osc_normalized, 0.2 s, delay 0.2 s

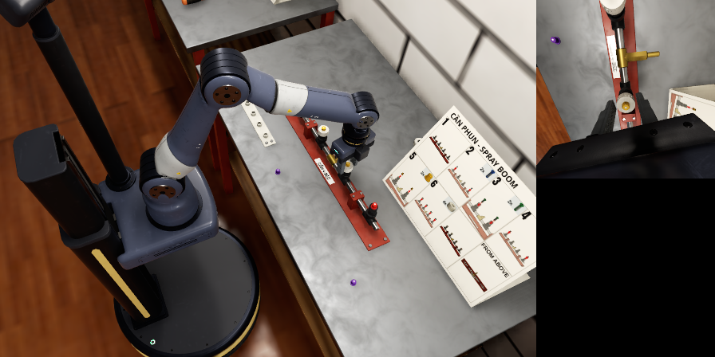R 536 -140 118, 0 0 -100, 98 19 0, 38. Base. Camera 57 -695 1130, 22 50 -84, 92 -40 0

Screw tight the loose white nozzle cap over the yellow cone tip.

[0.001, -0.002, -0.003, 0.000, -0.001, 0.709, 0.31, 0.000, 0.000, 0.000]
